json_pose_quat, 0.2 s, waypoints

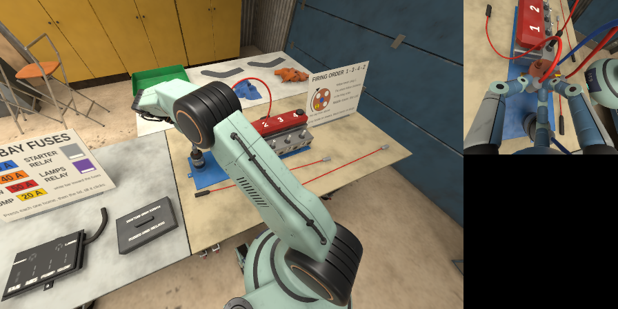R 496 120 209, -23 -75 -62, -94 33 -5, 11, tips 0 -23 149, 8 6 146, -4 7 143. Base. Head -20 55. Camera 38 185 697, 54 -20 -82, -34 -94 0
{"arm": {"position": [0.496, 0.120, 0.209], "rotation": [0.341, 0.511, -0.741, 0.271], "gripper": 0.011, "thumb": [0.000, -0.023, 0.149], "index": [0.008, 0.006, 0.146], "middle": [-0.004, 0.007, 0.143]}, "base": [0.000, 0.000, 0.000], "head": [-0.348, 0.959]}

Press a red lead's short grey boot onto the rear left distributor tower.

{"arm": {"position": [0.479, 0.115, 0.212], "rotation": [0.398, 0.458, -0.752, 0.256], "gripper": 0.000, "thumb": [0.000, -0.002, 0.139], "index": [-0.007, -0.004, 0.134], "middle": [0.009, -0.010, 0.130]}, "base": [-0.001, 0.000, 0.000]}
